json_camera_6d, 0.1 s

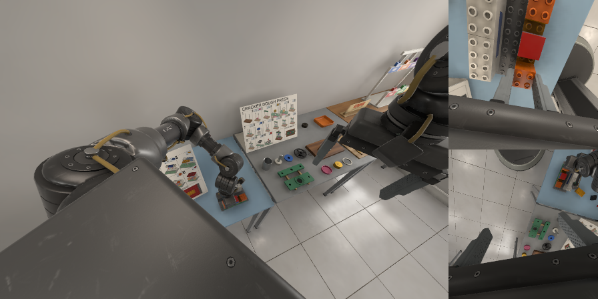R 247 49 293, 0 64 77, -78 -48 40, 110. L 10 262 747, 1 64 77, 37 71 -60, 30. Base. Camera 806, 0 -64 -77
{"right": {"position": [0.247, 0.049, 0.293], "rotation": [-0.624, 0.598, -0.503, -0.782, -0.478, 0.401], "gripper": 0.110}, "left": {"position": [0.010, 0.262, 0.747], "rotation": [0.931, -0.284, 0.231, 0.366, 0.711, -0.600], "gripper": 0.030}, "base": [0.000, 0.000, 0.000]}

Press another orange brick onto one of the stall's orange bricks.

{"right": {"position": [0.247, 0.048, 0.294], "rotation": [-0.624, 0.598, -0.503, -0.782, -0.478, 0.401], "gripper": 0.110}, "left": {"position": [0.010, 0.262, 0.747], "rotation": [0.931, -0.283, 0.231, 0.365, 0.711, -0.601], "gripper": 0.043}, "base": [0.000, 0.000, 0.000]}
